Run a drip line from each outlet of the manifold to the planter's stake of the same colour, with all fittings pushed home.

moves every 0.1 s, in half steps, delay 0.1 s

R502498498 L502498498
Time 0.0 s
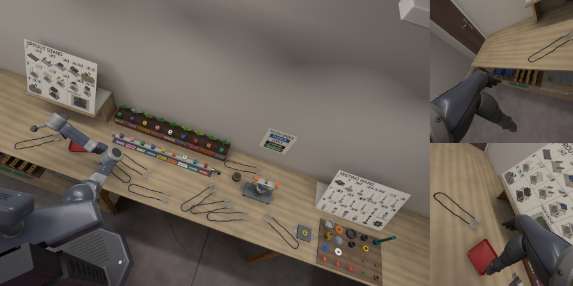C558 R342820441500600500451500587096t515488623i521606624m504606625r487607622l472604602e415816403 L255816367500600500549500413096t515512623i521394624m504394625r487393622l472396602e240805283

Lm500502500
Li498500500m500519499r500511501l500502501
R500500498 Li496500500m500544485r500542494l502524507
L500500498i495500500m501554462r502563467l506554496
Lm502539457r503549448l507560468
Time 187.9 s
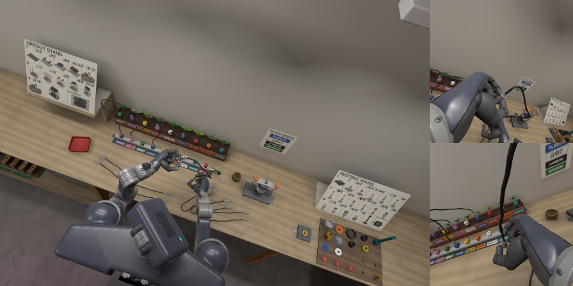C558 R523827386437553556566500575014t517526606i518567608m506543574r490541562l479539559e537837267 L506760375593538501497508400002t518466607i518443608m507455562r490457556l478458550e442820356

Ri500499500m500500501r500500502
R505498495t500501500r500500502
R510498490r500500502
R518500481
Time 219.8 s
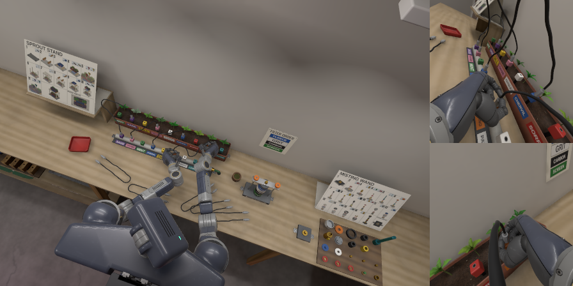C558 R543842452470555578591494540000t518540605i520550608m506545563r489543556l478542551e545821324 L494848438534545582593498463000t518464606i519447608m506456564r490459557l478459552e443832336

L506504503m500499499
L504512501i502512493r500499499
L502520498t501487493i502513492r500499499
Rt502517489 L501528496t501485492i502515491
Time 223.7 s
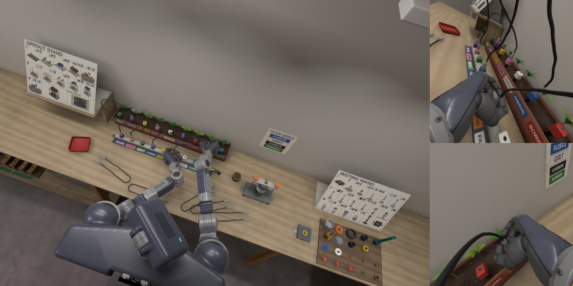C558 R543834451470556577591494540011t517529606i517566608m506543574r490540566l479539559e545821325 L494850440534544583593498463000t519463604i519447606m506455563r490457556l478459551e444831338

Ri501495500
Ri501495500
Ri501495500
Rt500501500i500495500
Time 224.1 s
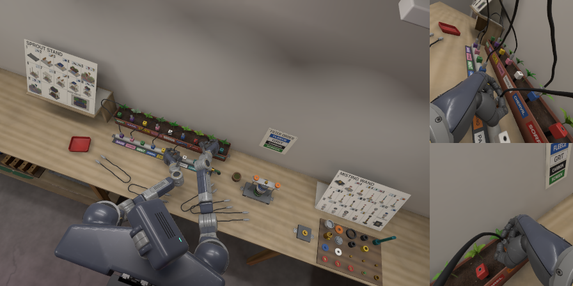C558 R543834451470556577591494540003t517534606i519559608m507543574r490540566l479539559e545821325 L494850440534544583593498463000t519463604i519447606m506455563r490457556l478459551e444831338

Rt500502500i500495500
Rt500503500i500495500
Rt500503500i501495500
Rt500503500i500501500
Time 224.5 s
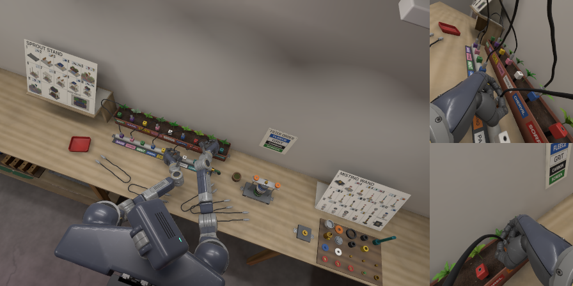C558 R543834451470556577591494540000t517536607i519554609m507543574r490540566l479539559e545821325 L494850440534544583593498463000t519463604i519447606m506455563r490457556l478459551e444831338

Rt500502498i500497498
Rt501505496i501494496m500500497r500500498l500500498
Rt501507496i502490495r500500497
Rm500500497r500500497l501500497
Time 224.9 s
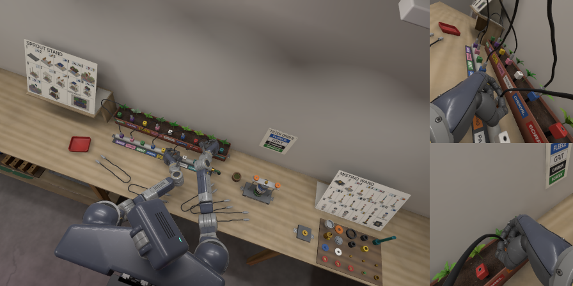C558 R543834451470556577591494540000t518537606i519553607m507543572r490540565l479539558e545821325 L494850440534544583593498463000t519463604i519447606m506455563r490457556l478459551e444831338

Rm500500497r500500497
Rt501508497m500500497r500500497l501501498
Rt501508496m500500497r500500497l500500498
Ri502492495m500500497r500500497l500500498
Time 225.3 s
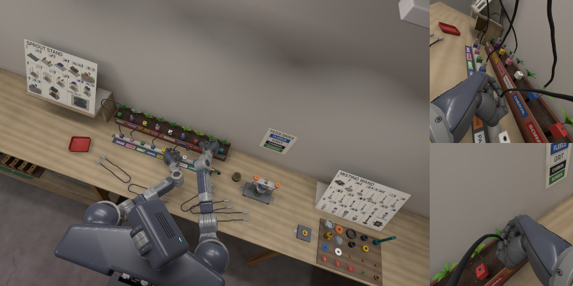C558 R543834451470556577591494540000t518537606i519553608m507544569r490540561l479540555e545821325 L494850440534544583593498463000t519463604i519447606m506455563r490457556l478459551e444831338

Rt501509496i502491495m500500497l500500498
Rm500500497r500501497l500501498
R502500500t501506498i499493497m500500497l500501498
Rt502504499i501495498m500501498
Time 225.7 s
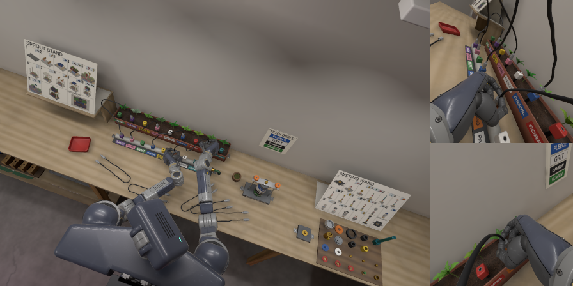C558 R543834451470556577591494540000t516538605i519551608m507544564r490541557l479540552e545821325 L494850440534544583593498463000t519463604i519447606m506455563r490457556l478459551e444831338

R506502499500502500500t502506498i501493496r500501499l500501499
R513502498t502507497i502492495m500501499
R511510498r499502499l500501499
R506518499t502507497
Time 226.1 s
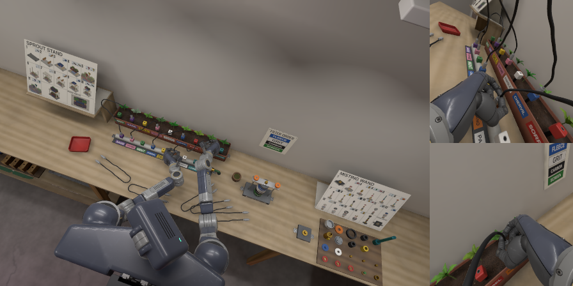C558 R545834451471556578592493539000t517540605i520549607m507545563r490542556l478541551e545821324 L494850440534544583593498463000t519463604i519447606m506455563r490457556l478459551e444831338

R502528498t502508497i502492496
R502538500498500500500t502510496i502491494
R502548500t502512495i503489493
R504542501t502514493i503488491
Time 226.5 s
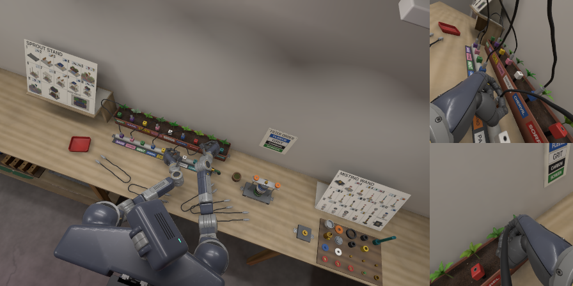C558 R545838452470555578591493540000t517540605i519549607m507545562r490543556l478542551e545821324 L494850440534544583593498463000t519463604i519447606m506455563r490457556l478459551e444831338

R505536497t502515491i503486489
Rt503516490i504485488
hold
Rt503517490
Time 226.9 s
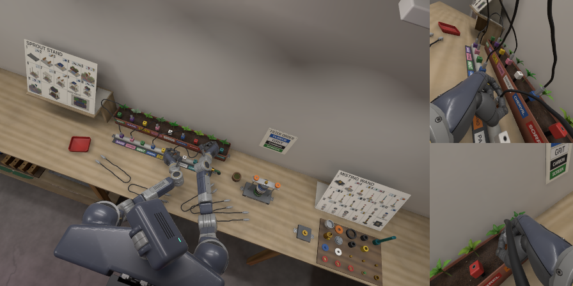C558 R544841452470555578591493540000t517540605i520549607m507545562r490543556l478542551e545821324 L494850440534544583593498463000t519463604i519447606m506455563r490457556l478459551e444831338

hold
R507518495
R505510497t502511493i502492492m500500502r500499502l500499501
R502502500500500500500t501499499i500506498m500499507r500499503l501498505
R502500500t500489502i498516500m499499510r500498508l501498507
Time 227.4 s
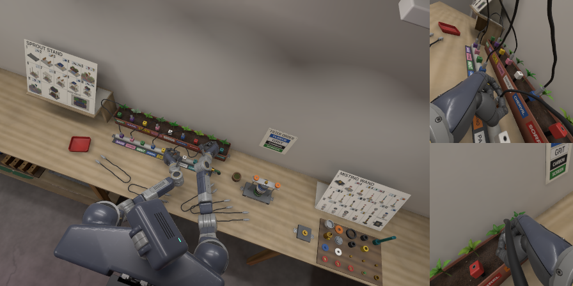C558 R544840452470556578591493540000t517540605i520550607m507545563r490542557l478541551e545821324 L494850440534544583593498463000t519463604i519447606m506455563r490457556l478459551e444831338

R504498499t500487503i498516501m499499510r500499505l501499506
R504498499i498513500m500500508
R500496500t500496500i499504500m500500503r500500502l500500502
hold
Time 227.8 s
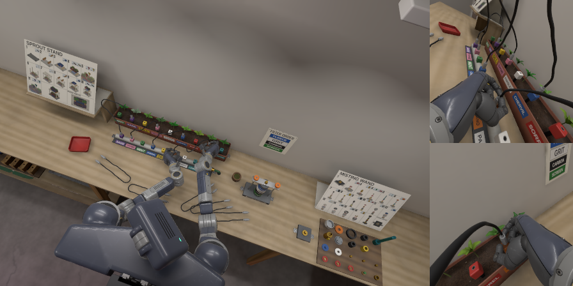C558 R544840452470556578591493540013t518528607i517568608m506544574r490541563l479539558e545821324 L494850440534544583593498463000t519463604i519447606m506455563r490457556l478459551e444831338

R500498500i500498500r500500502
Rr500500502
hold
R500500500
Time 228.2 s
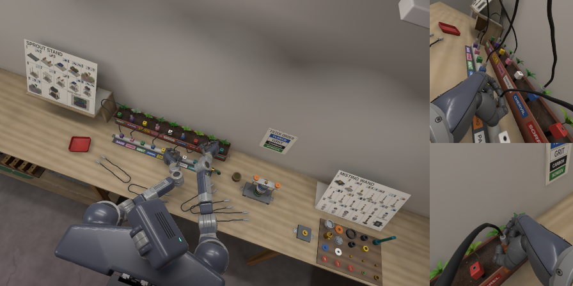C558 R544840452470555578591493540013t518527607i517566608m506544574r490541566l478539559e545821324 L494850440534544583593498463000t519463604i519447606m506455563r490457556l478459551e444831338

R500490498505502505500
R503480494510502510500
R503476492512500512500
R503480492510500512500
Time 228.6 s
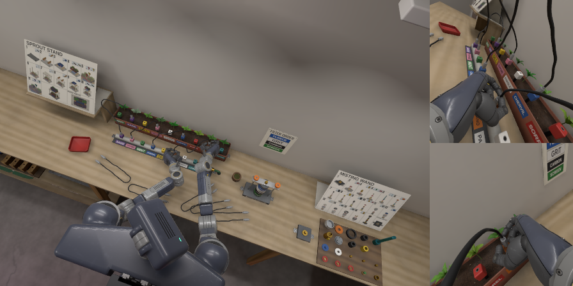C558 R544836451469550581592495539013t518527607i517566608m506544574r490541566l478539559e545822323 L494850440534544583593498463000t519463604i519447606m506455563r490457556l478459551e444831338

R503488496
hold
hold
Rt500504500i501496500
R500500500t500505500i501495500
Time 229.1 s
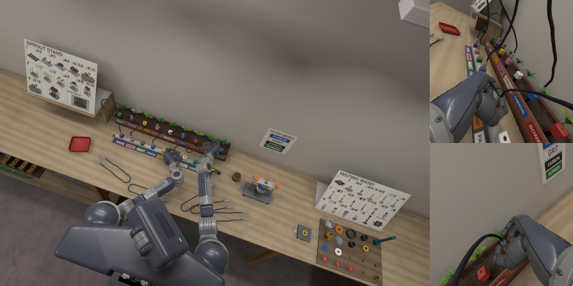C558 R545834450467546582592497539013t518527607i517566608m506544574r490541566l478539559e545823321 L494850440534544583593498463000t519463604i519447606m506455563r490457556l478459551e444831338

Ri501495500
Ri500495500
Rt500501500i500495500
Rt500502500i500495500
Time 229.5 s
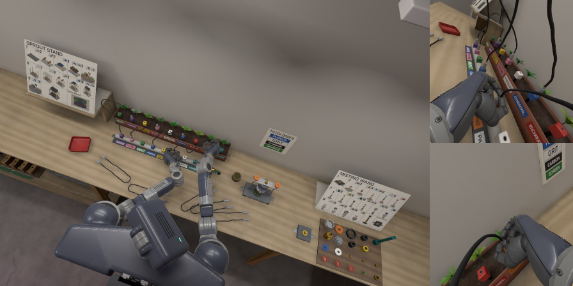C558 R545834450467546582592497539004t518533607i518560608m506544574r490541566l478539559e545823321 L494850440534544583593498463000t519463604i519447606m506455563r490457556l478459551e444831338

Rt500503500i501495500
Rt500504500i501495500
Ri501495499
Rt500499499i500499499
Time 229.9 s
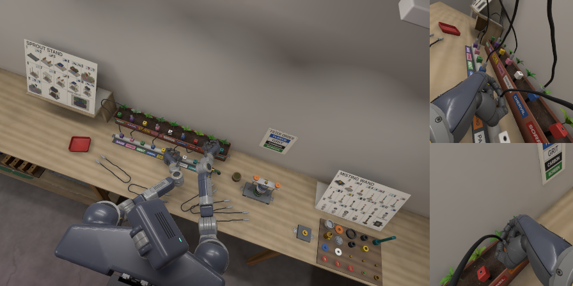C558 R545834450467546582592497539000t518535607i519555609m506544574r490541566l478539559e545823321 L494850440534544583593498463000t519463604i519447606m506455563r490457556l478459551e444831338

Rt500503497i500495497m500500499r500500499
Rt500507495i501492495m500500497r500500497l501500497
Rt501509496i502491495
Rm500500497r500500497
